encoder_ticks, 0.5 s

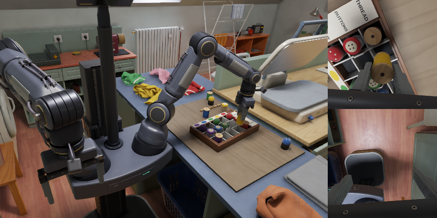R joints 6 1 17 97 -20 86 13, 371 -247 1136, 0 0 -100, 0 -100 0, 110. L joints 39 12 -37 91 2 61 -11, 186 618 985, 0 0 -100, 90 -45 0, 37. Torso joints 514. Base. Camera 813 -304 1598, -71 49 -50, 55 84 4
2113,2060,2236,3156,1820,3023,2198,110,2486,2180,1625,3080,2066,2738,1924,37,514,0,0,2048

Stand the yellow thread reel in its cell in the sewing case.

2113,2060,2236,3156,1820,3023,2198,110,2487,2188,1628,3085,2073,2725,1925,31,514,0,0,2048
